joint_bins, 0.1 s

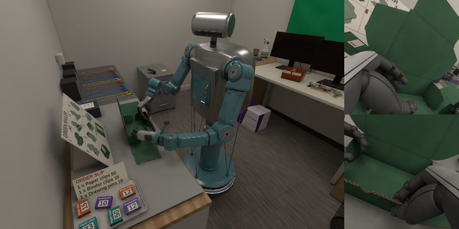R joints 29 13 -33 114 15 -86 54, 490 -52 860, -4 40 -92, 99 -10 -8, 0, tips 15 39 124, 24 50 125, 5 54 124. L joints 26 14 -12 81 91 -47 3, 561 76 887, -3 -97 -24, -99 5 -9, 33, tips 16 -22 124, 21 -70 126, 4 -71 125. Torso joints 282. Base. Camera 719 895 1493, -33 -78 -54, -92 40 -1

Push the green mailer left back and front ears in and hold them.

128 128 128 128 128 128 128 0 129 127 129 128 127 128 128 128 128 128 126 128 125 131 127 123 89 128 128 128 128 128 128 128 128 128 128 128 128 128
